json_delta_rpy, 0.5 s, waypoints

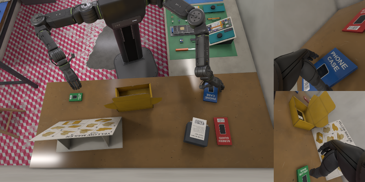R 422 -408 147, 15 -16 -98, 90 42 7, 55, tips 13 5 104, 18 73 105, 3 73 105, -11 74 102, -23 76 91. L 668 400 23, 7 -1 -100, -45 -90 -2, 81, tips 12 15 100, 17 -92 103, 4 -95 102, -10 -95 99, -24 -93 82. Base. Camera 982 -65 1089, -39 0 -92, 26 96 -11

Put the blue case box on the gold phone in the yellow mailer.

{"right": {"position": {"x": -0.4, "y": 0.0, "z": 0.0}, "thumb": {"thumb_x": -0.2, "thumb_y": -0.2, "thumb_z": 0.0}, "index": {"index_x": -0.5, "index_y": -0.1, "index_z": 0.7}, "middle": {"middle_x": 0.0, "middle_y": -0.6, "middle_z": 0.0}, "ring": {"ring_x": 0.0, "ring_y": 0.2, "ring_z": 0.0}, "little": {"little_x": 0.0, "little_y": 0.1, "little_z": 0.5}}, "left": {"position": {"x": 0.5, "y": 1.3, "z": -11.4}, "rotation": {"roll": 0.1, "pitch": -0.1, "yaw": 0.3}, "thumb": {"thumb_x": 0.0, "thumb_y": -2.0, "thumb_z": 2.0}, "index": {"index_x": 0.0, "index_y": 4.0, "index_z": 2.0}, "middle": {"middle_x": 0.0, "middle_y": 3.0, "middle_z": 2.0}, "ring": {"ring_x": 0.0, "ring_y": 2.0, "ring_z": 1.0}, "little": {"little_x": 0.0, "little_y": 5.8, "little_z": 4.6}}}
